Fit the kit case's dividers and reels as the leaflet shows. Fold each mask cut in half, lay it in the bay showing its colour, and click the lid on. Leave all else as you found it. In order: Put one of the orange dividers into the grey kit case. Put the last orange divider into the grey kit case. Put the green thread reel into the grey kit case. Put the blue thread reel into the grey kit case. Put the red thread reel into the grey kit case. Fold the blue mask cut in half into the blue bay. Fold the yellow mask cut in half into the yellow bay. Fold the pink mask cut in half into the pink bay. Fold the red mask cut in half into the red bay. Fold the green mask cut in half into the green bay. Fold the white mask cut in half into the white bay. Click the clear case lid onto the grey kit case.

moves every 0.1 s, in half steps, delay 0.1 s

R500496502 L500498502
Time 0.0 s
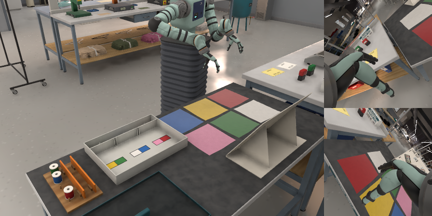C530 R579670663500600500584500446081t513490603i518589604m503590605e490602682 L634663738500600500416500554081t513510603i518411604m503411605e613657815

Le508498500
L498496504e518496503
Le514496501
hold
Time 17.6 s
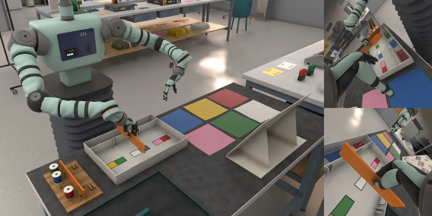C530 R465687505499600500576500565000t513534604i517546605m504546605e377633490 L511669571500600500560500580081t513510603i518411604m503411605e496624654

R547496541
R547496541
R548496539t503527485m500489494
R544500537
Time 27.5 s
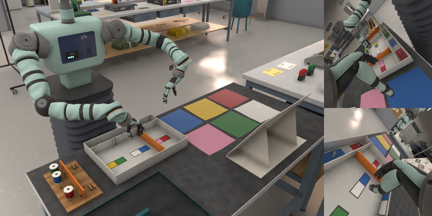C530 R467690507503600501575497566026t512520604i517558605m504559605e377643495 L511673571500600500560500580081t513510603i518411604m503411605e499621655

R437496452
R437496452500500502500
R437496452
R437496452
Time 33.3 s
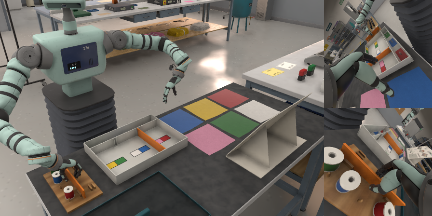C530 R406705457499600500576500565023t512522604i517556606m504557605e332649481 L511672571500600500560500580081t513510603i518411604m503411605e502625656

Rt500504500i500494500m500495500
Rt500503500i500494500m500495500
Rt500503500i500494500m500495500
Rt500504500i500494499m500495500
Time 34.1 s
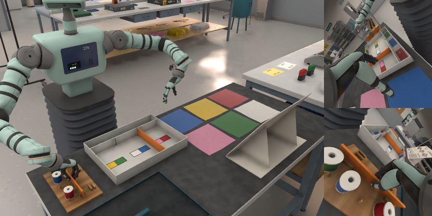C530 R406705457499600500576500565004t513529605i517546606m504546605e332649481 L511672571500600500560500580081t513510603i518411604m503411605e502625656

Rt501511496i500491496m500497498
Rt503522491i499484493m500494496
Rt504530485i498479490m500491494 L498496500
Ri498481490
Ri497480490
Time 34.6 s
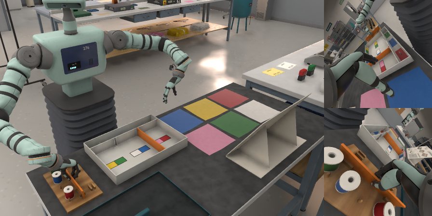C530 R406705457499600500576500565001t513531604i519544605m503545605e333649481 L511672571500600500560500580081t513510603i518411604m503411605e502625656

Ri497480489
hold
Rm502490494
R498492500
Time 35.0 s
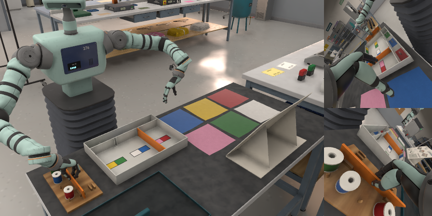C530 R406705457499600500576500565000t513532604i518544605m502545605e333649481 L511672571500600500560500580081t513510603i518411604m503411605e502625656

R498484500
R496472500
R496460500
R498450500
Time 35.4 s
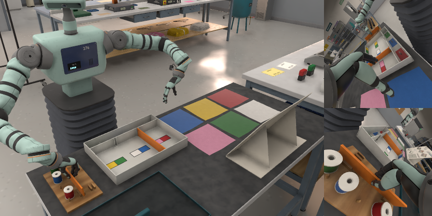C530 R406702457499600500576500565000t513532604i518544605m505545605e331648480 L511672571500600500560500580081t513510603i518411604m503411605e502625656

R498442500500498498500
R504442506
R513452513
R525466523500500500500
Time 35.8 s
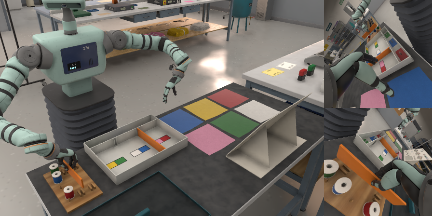C530 R406691457500600500575500566000t513532604i518544605m505545605e329642477 L511672571500600500560500580081t513510603i518411604m503411605e502625656

R538482532
R544492539
R549496541
R549496541
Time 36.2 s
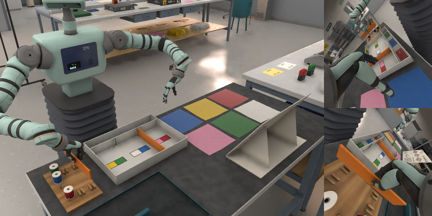C530 R414687463500600499575500566000t513532604i518544605m505545605e333642476 L511672571500600500560500580081t513510603i518411604m503411605e502625656

R549496541
R549496541500498498500
R549498541
R549498541
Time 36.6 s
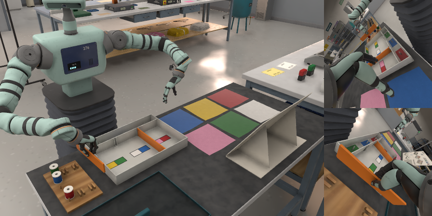C530 R426686472500600499575500566000t513532604i518544605m505545605e341644476 L511672571500600500560500580081t513510603i518411604m503411605e502625656

R549496541500500500500
R549496541
R549496541
R547498541
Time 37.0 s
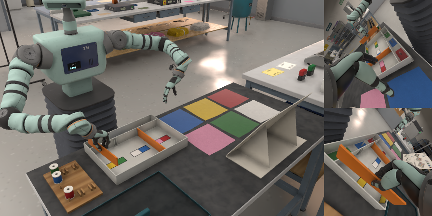C530 R437687482500600499575501567000t513532604i518544605m505545605e350646477 L511672571500600500560500580081t513510603i518411604m503411605e502625656

R547496541
R547496541
R548496539500498498500
R546500539
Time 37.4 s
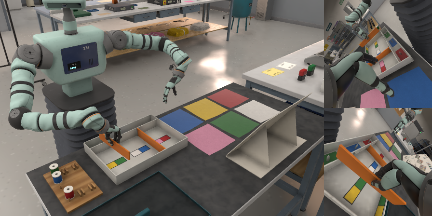C530 R448687491500600499575501566000t513532604i518544605m505545605e360647479 L511672571500600500560500580081t513510603i518411604m503411605e502625656

R542502538
R532510530
R519516519
R509520509
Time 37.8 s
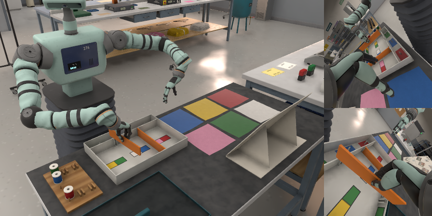C530 R458688499500600500574500567000t513532604i518544605m505545605e370648482 L512672571500600500560500580081t513510603i518411604m503411605e502625656

R502518504
R500512502t505527486
hold
hold
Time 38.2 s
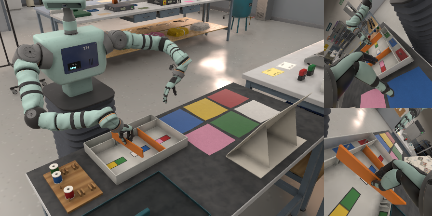C530 R460693500500600500574500567000t513532604i518544605m505545605e371650485 L511672571500600500560500580081t513510603i518411604m503411605e502625656

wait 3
R496496500
R496496498
hold
R496496500
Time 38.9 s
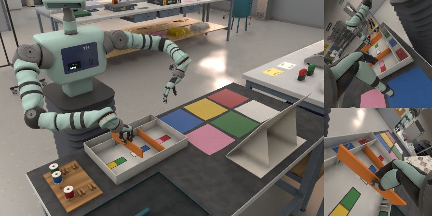C530 R459693500500600499574500567000t513532604i518544605m505545605e371650485 L511672571500600500560500580081t513510603i518411604m503411605e502625656

hold
hold
R500498502502504502500
R502498504502506504500
R502498504502508504500
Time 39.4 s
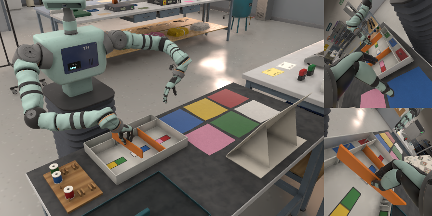C530 R460693500500600500575500566000t513532604i518544605m505545605e371650485 L511672571500600500560500580081t513510603i518411604m503411605e502625656

R502498502504508502500
hold
R496498500500502500500
R496502500
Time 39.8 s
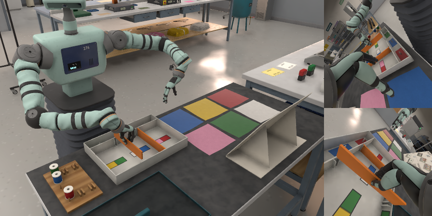C530 R460693500498600502578500563000t513532604i518544605m505545605e372650485 L511672571500600500560500580081t513510603i518411604m503411605e502625656

R498504502
R498506502
R498506500
R498506500
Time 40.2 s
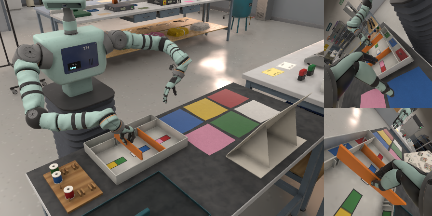C530 R460695501498600502578501562000t513532604i518544605m505545605e372650485 L511672571500600500560500580081t513510603i518411604m503411605e502625656

R496504500
R496504500
R498506500
R498506500
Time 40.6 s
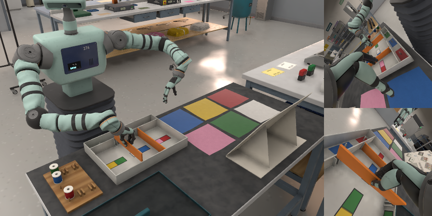C530 R460696500498600502578501562000t513532604i518544605m505545605e372651486 L511672571500600500560500580081t513510603i518411604m503411605e502625656

R496506500
R496506500
R498506500
R498504500
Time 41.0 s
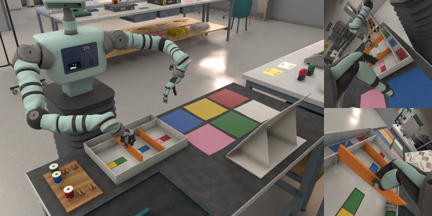C530 R460699501497600502578501562000t513532604i518544605m505545605e372652487 L511672571500600500560500580081t513510603i518411604m503411605e502625656

R498504500
R498506500
R496506500
R496506502
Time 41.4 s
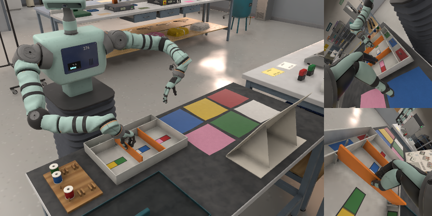C530 R460701500498600502578501562000t513532604i518544605m505545605e372653487 L511672571500600500560500580081t513510603i518411604m503411605e502625656

R498506502
R498504500
R498504500
R496506500
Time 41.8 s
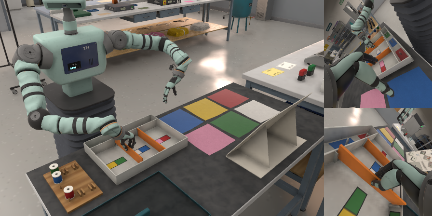C530 R460703501498600502578501562000t513532604i518544605m505545605e372654488 L511672571500600500560500580081t513510603i518411604m503411605e502625656

R496506500
R498506500
R498506500
R496504500
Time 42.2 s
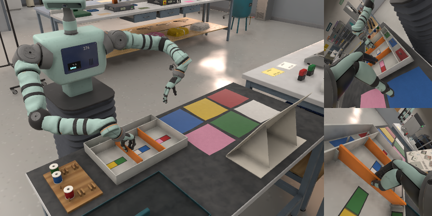C530 R460705501498600502578501562000t513532604i518544605m505545605e373654489 L511672571500600500560500580081t513510603i518411604m503411605e502625656

R496504500t506527486i497480489
R498506500
R498506500
R498506500
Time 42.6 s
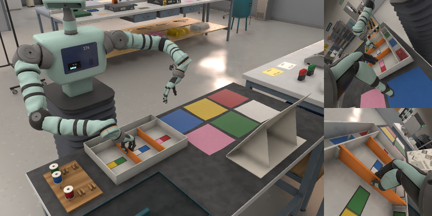C530 R460707501498600502578501562000t514532604i519544605m505545605e373655490 L511672571500600500560500580081t513510603i518411604m503411605e502625656

R498504500
hold
hold
hold
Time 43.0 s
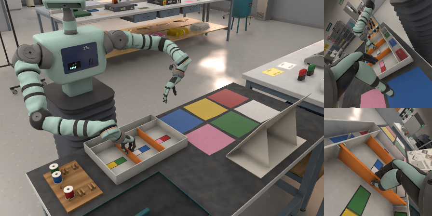C530 R460707500498600502578501562000t514532604i519544605m505545605e373655490 L511672571500600500560500580081t513510603i518411604m503410605e502625656

R498498500
hold
R498498500
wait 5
R498496500
hold
hold
hold
Rt504522490i497483492m499491496
Rt501509497i499493497m499497498
Rt500499500i500501500m500501500
Rt500499500i500501500
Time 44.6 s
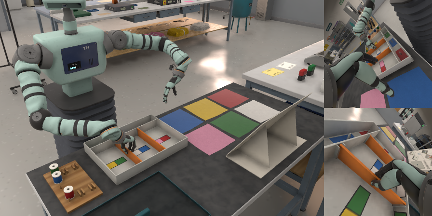C530 R460707500498600502578501562001t514531604i519544606m505545605e373655490 L511672571500600500560500580081t513510603i518411604m503411605e502625656

Rt500499500i500502500m501502500
Rt500498500i500502500m501502500
Rt500495500i500506500m501505500
Rt500490500i499510500m499509500
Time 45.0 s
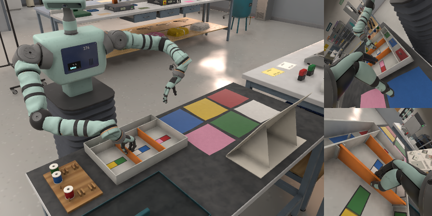C530 R460707500498600502578501562006t514529604i519547606m506547605e373655490 L511672571500600500560500580081t513510603i518411604m503411605e502625656

Rt499493500
Rt499497500
Rm499502500
Rm499501500
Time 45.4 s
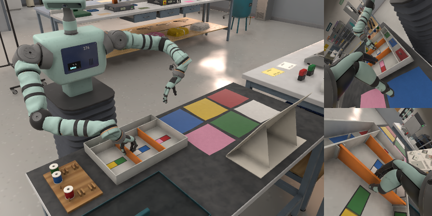C530 R460707500498600502578501562022t513521604i518556606m505556605e373655490 L511672571500600500560500580081t513510603i518411604m503411605e502625656

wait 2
R496492500t500498500i500502500m500502500
R496484502t500492500i500508500m500508500
R496470502t500487500i500513500m500513500
R496458500t500485500i500514500m500514500
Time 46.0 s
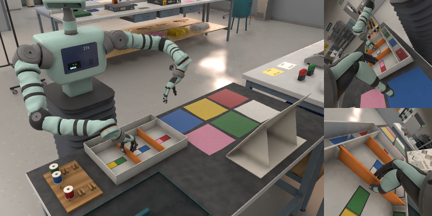C530 R460706501498600502578501562026t513520604i518559606m504559605e373655489 L511672571500600500560500580081t513510603i518411604m503411605e502625656

R496448498
R494442498t500494500
R482452493
R465468490
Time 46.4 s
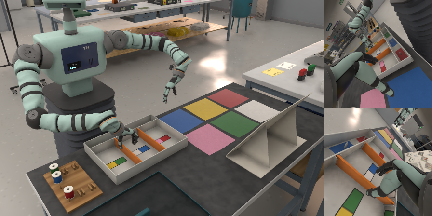C530 R460695500498600502578501562053t513506604i518572606m504572605e371651485 L511672571500600500560500580081t513510603i518411604m503410605e502625656

R449482483
R439492480500498500500
R437498478
R439498478
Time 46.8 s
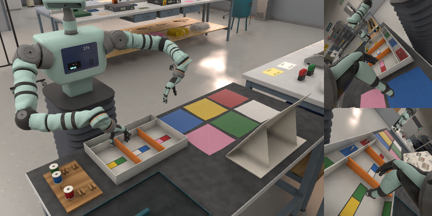C530 R450691497498600501578501563054t513506604i518573606m504572605e362649481 L511672571500600500560500580081t513510603i518411604m503411605e502625656

R439498478
R437498478500498500500
R437498480
R437500480
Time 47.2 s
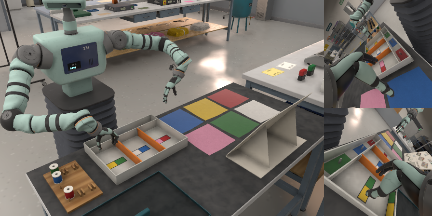C530 R437691491499600501578501563054t513506604i518573606m504572605e348649479 L511672571500600500560500580081t513510603i518411604m503411605e502625656

R437498478
R439498478500500500500
R439498478
R439498480500498500500
